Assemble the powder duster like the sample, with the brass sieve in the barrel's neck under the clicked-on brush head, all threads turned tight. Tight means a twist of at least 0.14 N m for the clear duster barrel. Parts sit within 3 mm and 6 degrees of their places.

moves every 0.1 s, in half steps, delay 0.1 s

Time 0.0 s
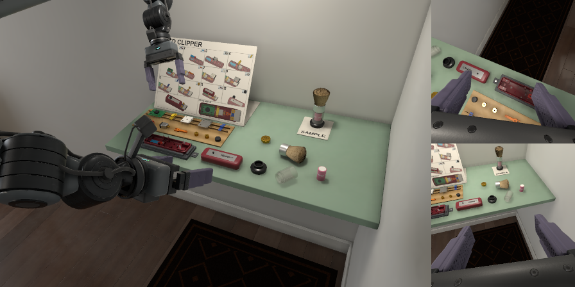C537 R482605370553553566583485445094e373545320 L453617479511579439404524514094e413533584

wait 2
L501500497
L501500496499498503500
L502502493499496504500
L501504491498494505500
L502504487496494508500
L502504482496492508500
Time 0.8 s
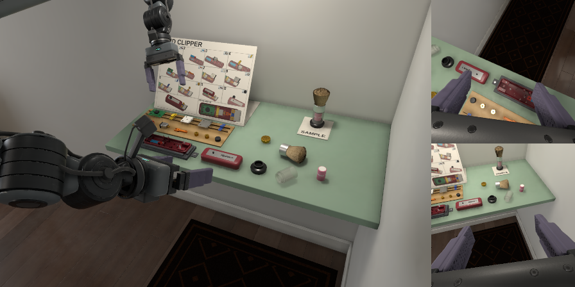C537 R482605370553554566583485445094e373545320 L453618477510578438403521510094e414536583

L503504480497490510500
L501504478498490511500e516518490
L504504475496490512500e520518491
L504504471496488512500e517524488
L503504467497488514500e518528485
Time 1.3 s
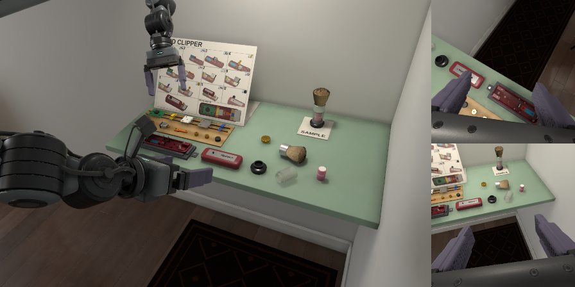C537 R482605370553553566582485445094e373545320 L454619472509577437401512502094e416541580

L503504467495488517500e521528482
L504504464495488517500e525528480
L503504461496486518500e528528477
L504502458496486518500e532528476
L505502456498488518500e535530473
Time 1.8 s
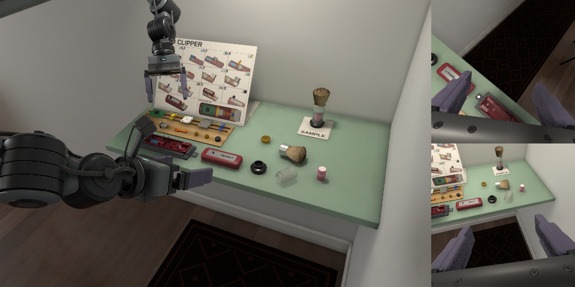C537 R482605370553553566582485445094e373545320 L455620462505575434401496489094e423549575

L505500456498488518500e538526471
L505500456499488520500e542524470
L505500456500488519500e545522467
L505500456502488518500e549518465
L506500457504488518500e550516463
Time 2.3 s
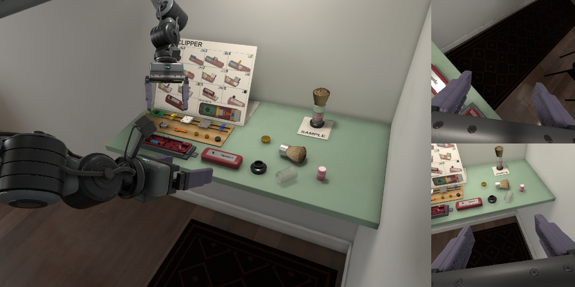C537 R482605370553553566582485445094e373545320 L457620448499575434406477476094e437557565

L508500459504488518500e552512462
L509498461505488515500e556506461
L513498465507488514500e556502461
L514500469509488514500e558498460
L518500472510488511500e560492459
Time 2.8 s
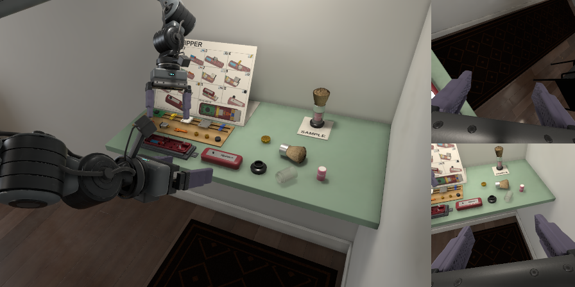C537 R482605370553553566582485445094e372545320 L460620437495578437414464463094e452558554

L523500475512486509500e558486460
L527500480513486508500e558480460
L529500485513486506500e556476461
L535498490514484503500e555472463
L538498495515482501500e552468462
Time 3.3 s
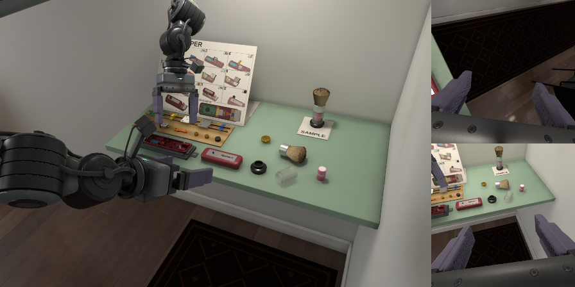C537 R482605370553553566582485445094e373545320 L467620432497584446423463448094e468553543

L545498496515482499500e551464465
L548498502514482497500e547460466
L553494506513480495500e544456469
L557490509513480495500e540454470
L560490512512480493500e537452472
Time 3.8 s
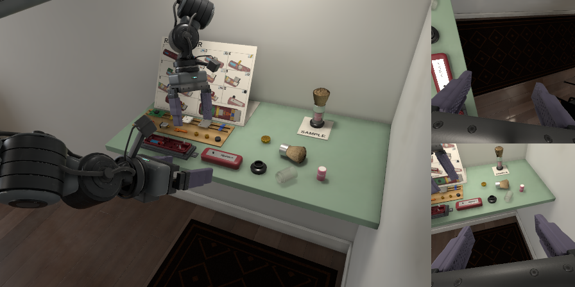C537 R482605370553553566582485445094e372545320 L479620432506590457433472432094e479544536

L560488512512480491500e533454473
L561484516511478490500e529454475
L562482518511478490500e526454478
L563480520509480488500e521456482
L560478519507480489500e520454484
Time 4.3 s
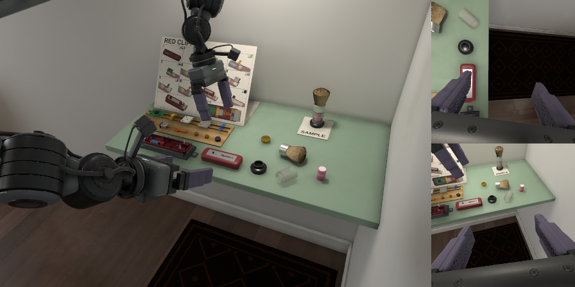C537 R482605370553553566582485445094e373545320 L496616437521593470447485417094e488531529

L556478520507482489500e518456485
L554476519507482489500e515462488
L550476520505482490500e511464490
L545478518503486490500e509462490
L540480515503488490500e508470493
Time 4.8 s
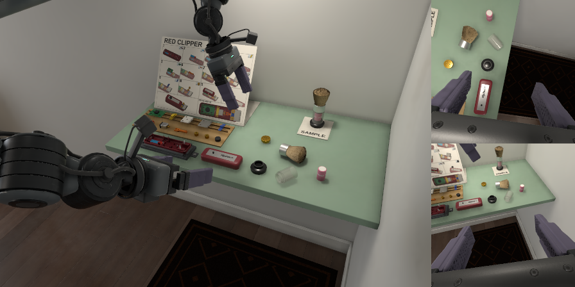C537 R482605369553553566582485445094e373545320 L511609442535592481462495408094e492519526

L535480515503488490500e506476494
L528482513502490493500e502482495
L522486509501492496500e503484497
L517492507501494496500e502488495
L510494505e501490497
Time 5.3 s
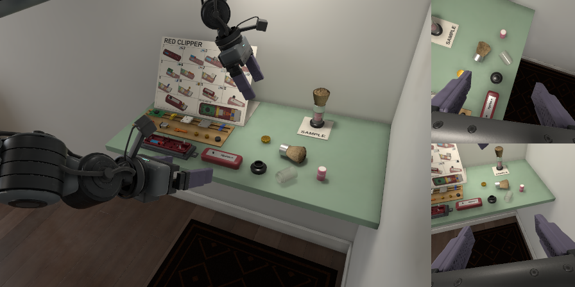C537 R482605370553553566583486445094e373545320 L521604446544589486472499404094e494512524

Le499496498
hold
hold
hold
hold
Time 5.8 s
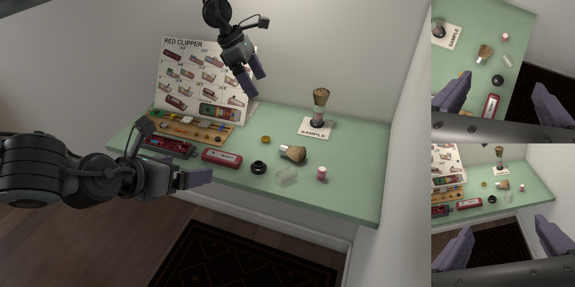C537 R482605370553553566583485445094e372545320 L522603447545588487472500404094e494511524

R500502500 L500504500
R500510500e500508500 L500510500e499510498
R500520500e500520500 L500520500e499520498
R500528500e500530500 L498528501e500530500
R500536500e500538500 L500536500e500538500
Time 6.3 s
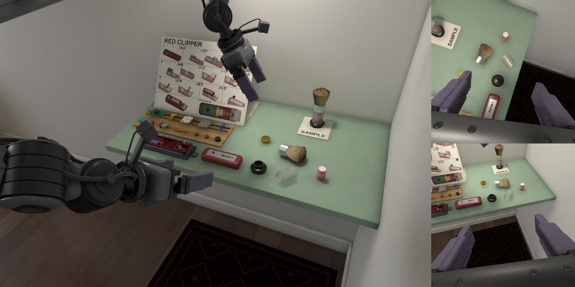C537 R482608369553554566583485445094e373547320 L522607447545589487472500404094e494514524

R500544500e500542500 L500544500e499544498
R498552501e501546502 L500552500e499548498
R500552500e501546504 L500552500e499548498
R501546502e501542502 L500544500e499542498
R500540500e500540500 L500540500e500540500
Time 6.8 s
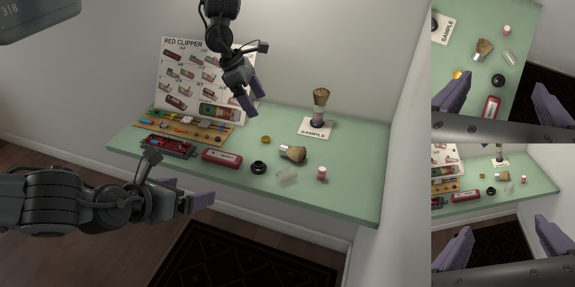C537 R482622370553553566583485445094e373561320 L522621447545589487472500404094e494528524

R499540498e500540500 L501540502e500540500
R499538498e500538500 L501538502e500540500
R500536500e500536500 L500534500e500538500
R500534500e500536500 L500536500e501536497
R500536500e500538500 L500536500e501538497
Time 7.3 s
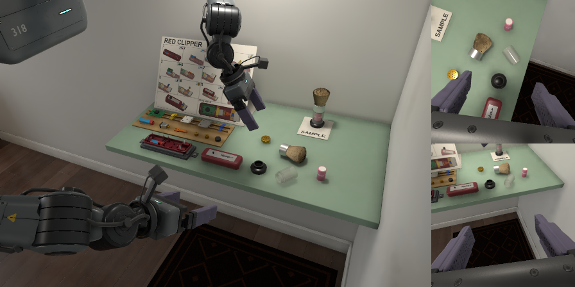C537 R482632369553553566583485445094e373570320 L522631447545588487472500404094e494537524

R500540500e500540500 L500538500e499540498
R500542500e500540500 L500542500e499542498
R500540500e500540500 L500540500e499540498
R500538500e500540500 L500540500e499540498
R500540500e500540500 L500540500e499540498
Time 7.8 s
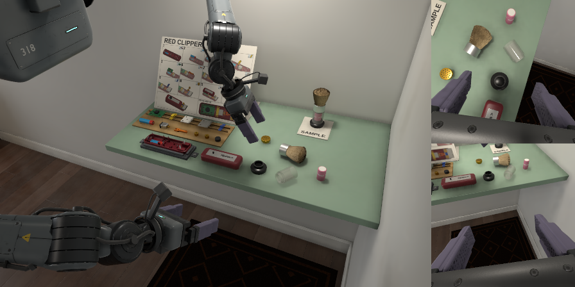C537 R482643369553553566583485445094e373581320 L522642447545588487472500404094e494548524

R500540500e500540500 L500540500e500542500
R500538500e500540500 L500538500e500540500
R500538500e500538500 L500538500e500540500
R500540500e500538500 L500538500e499540498
R500540500e500538500 L500540500e499540498
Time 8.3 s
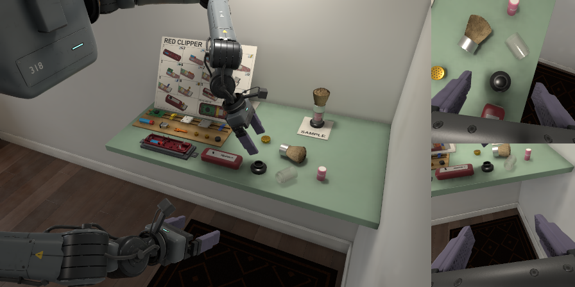C537 R482654370553553566583485445094e373592320 L522653447545589487472500404094e494559524

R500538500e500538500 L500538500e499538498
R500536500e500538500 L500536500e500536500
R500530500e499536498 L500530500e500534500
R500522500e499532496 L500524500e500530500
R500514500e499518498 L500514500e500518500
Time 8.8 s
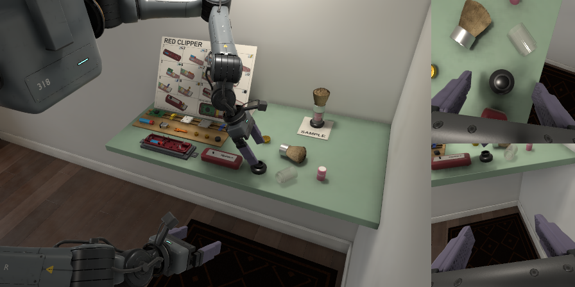C537 R482664369553554566583486445094e373604320 L522663447545589487473500404094e494571524

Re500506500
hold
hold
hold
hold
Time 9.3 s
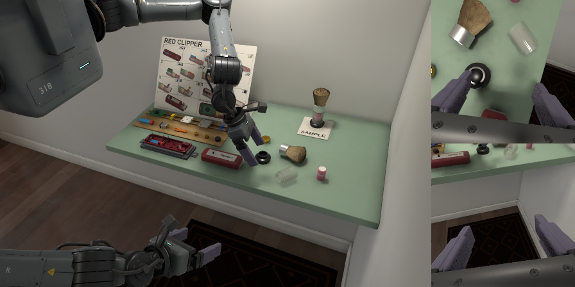C537 R482665370553554566583485445094e372605320 L522664447545588487472500404094e494572524

hold
L502502506500498500481
L504502511501496497500
L505502513
L506504517499496498500
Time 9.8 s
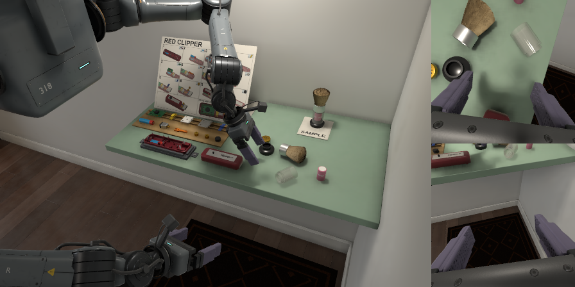C537 R482665370553553566583485445094e372605320 L522664448546588488474500403083e494572525

L516508537499490498500
L524516555499486496500
L527526550499488496500
L523536534501492496500
L518542515
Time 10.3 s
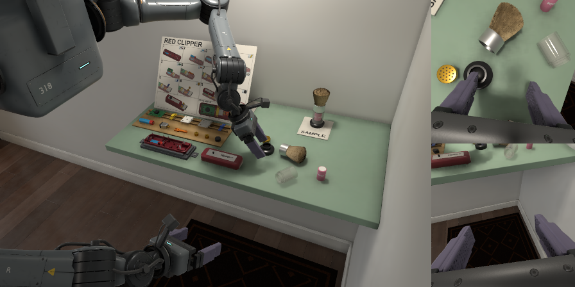C537 R482665370553553566583486445094e372605320 L528669459549587492483500401075e491574532

L514542503500498500500
L513538500
L513544500498500501474
L513544500494502500500
L502500499500500500500
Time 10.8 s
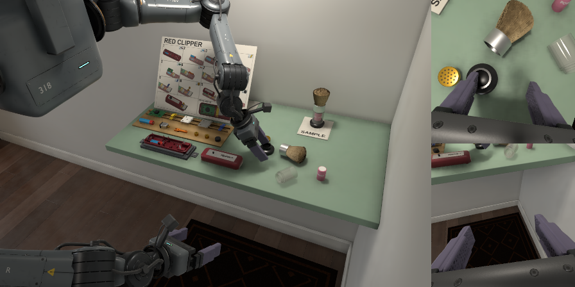C537 R482665370553553566583486445094e372605320 L529672460550586497487505401075e492576529

hold
L503502497497500499511
hold
hold
hold
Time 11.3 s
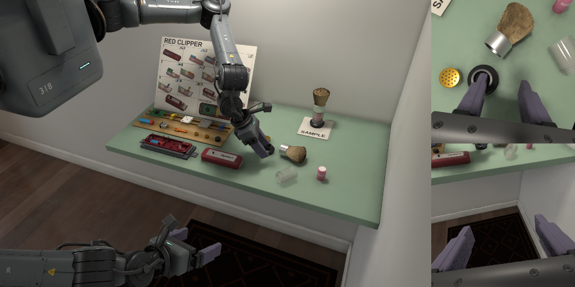C537 R482665370553553566583485445094e372605320 L530672460551586498487505401059e492576529

L498500501
hold
L498500501498500501478
L499494504
L500488513498498501500
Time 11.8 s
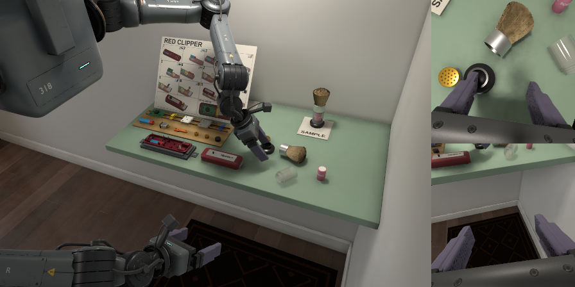C537 R482665370553553566583485445094e372605320 L529672461551586497487504401075e492576529

L503478526496496501500
L506468540494492500500
L511474541494492500500
L513496531496494499500
L514520516
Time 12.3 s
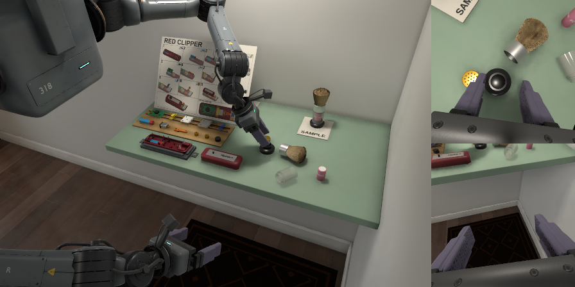C537 R482665370553553566583485445094e372605320 L531666470551586496493500400053e488573540

L512536504
L510536498
L508524499
L504512501
hold
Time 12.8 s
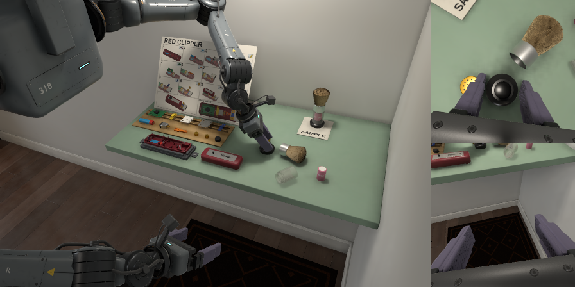C537 R482665370553554566583485445094e372605320 L534673471551586496493500400053e488576539

L500502500
L500502500500500500476
L500500500
hold
hold
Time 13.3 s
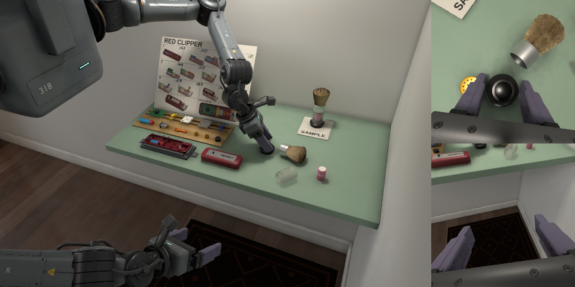C537 R482665370553553566583485445094e372605320 L534674470551586496493500400047e488576539

hold
hold
L500498500500500500496
L499492498e502492499
L499484492500502500496e504488499
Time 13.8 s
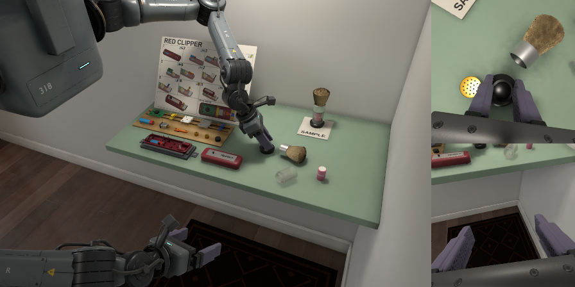C537 R482665370553554566583485445094e372605320 L534673470551586496493500400031e488576539

L497480475500510500500e505488492
L493480456500518500500
L490488431500524500500
L489498417500528500500
L488506421500528500500
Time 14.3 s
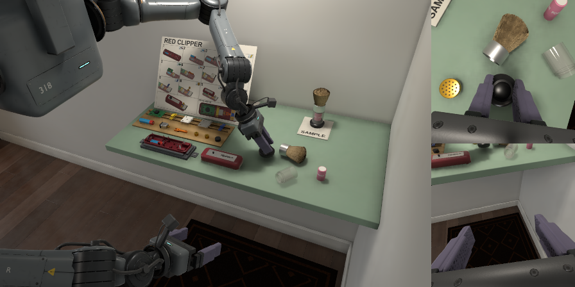C537 R482665370553553566583485445094e373605320 L532669458550586489478500402031e490574535

L489508434498524501500
L493514458497514499500
L497516480499508498500
L497514492
L499510498
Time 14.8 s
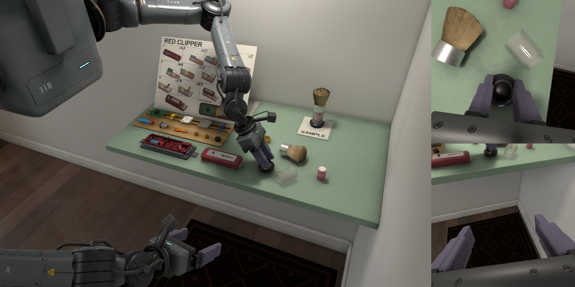C537 R482665370553554566583485445094e373605320 L531673445548586480463500407031e492577527

L500506500
hold
hold
L501502502500500500518
hold
hold
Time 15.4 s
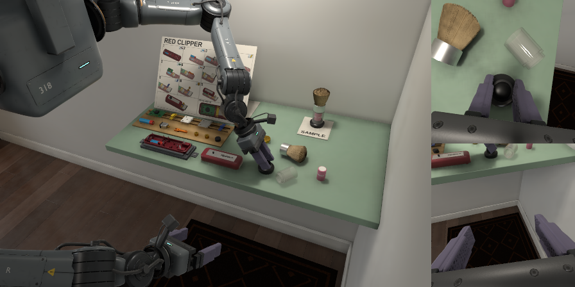C537 R482665369553553566583485445094e373605320 L530674445548586480463500407032e492578526

hold
hold
hold
L498496501
L494488502
L491478503
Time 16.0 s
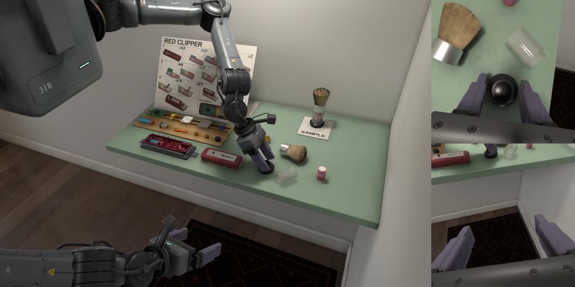C537 R482665370553553566583485445094e373605320 L530673446548586480463500407049e492577527

L487460505e502474510
L489450506
L514454497
L542468487
L571482474499500498500
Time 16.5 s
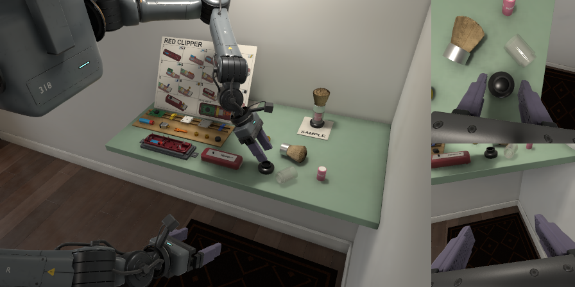C537 R482665370553553566583485445094e373605320 L531662446548586480463499407049e493571528

L593492468499500496500
L598498466
L597498467499500496500
L590500467
L577502472e504502447
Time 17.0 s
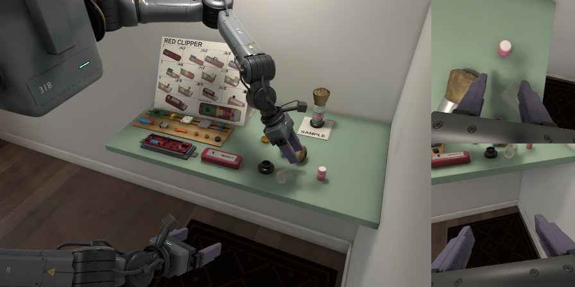C537 R482665370553553566582485445094e373605320 L554661438550584480463500407049e495572517

L555502480499500498500e502502459
L535500490e500504477
L514502497499500498500e500502489
L504500499
hold
